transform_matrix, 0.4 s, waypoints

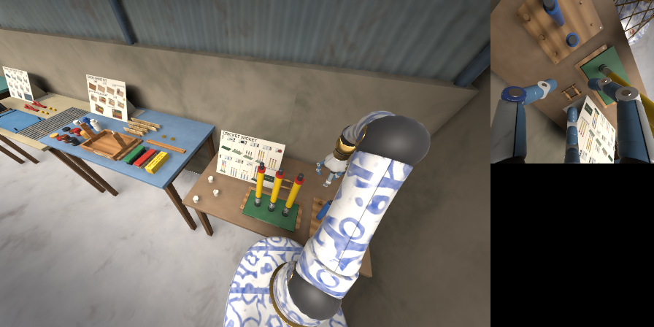R 484 -216 301, 0 0 -100, -8 100 0, 56, tips 0 -36 146, 32 18 147, -32 18 147. Base. Camera 18 153 918, 66 2 -75, 2 -100 0
matrix: -0.997 -0.082 -0.001 0.484 -0.082 0.997 0.003 -0.216 0.001 0.003 -1.000 0.301; gripper: 0.056; thumb: 0.000 -0.036 0.146; index: 0.032 0.018 0.147; middle: -0.032 0.018 0.147
base: 0.000 0.000 0.000

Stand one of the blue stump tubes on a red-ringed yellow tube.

matrix: -0.999 -0.037 0.001 0.418 -0.037 0.999 -0.001 -0.260 -0.001 -0.001 -1.000 0.221; index: 0.031 0.017 0.147; middle: -0.031 0.017 0.147
